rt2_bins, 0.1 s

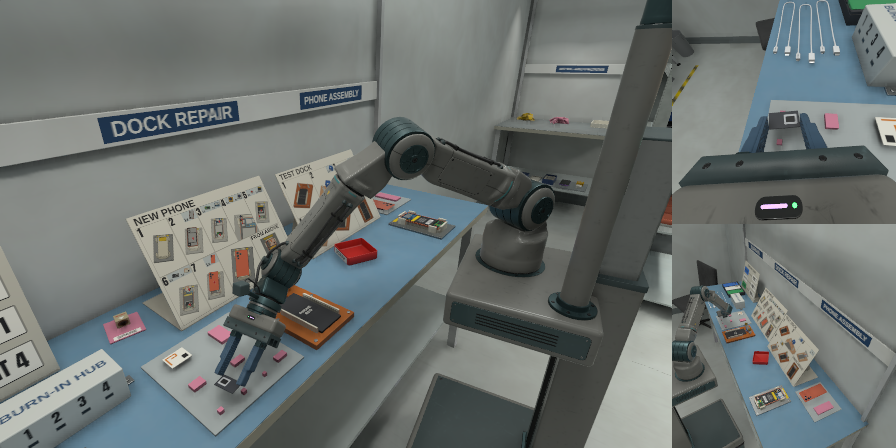R 481 582 61, 0 79 -62, 100 -1 0, 45. Camera 47 947 614, 44 -80 -42, -88 -48 -1

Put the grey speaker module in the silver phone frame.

0 129 111 131 123 127 128 174
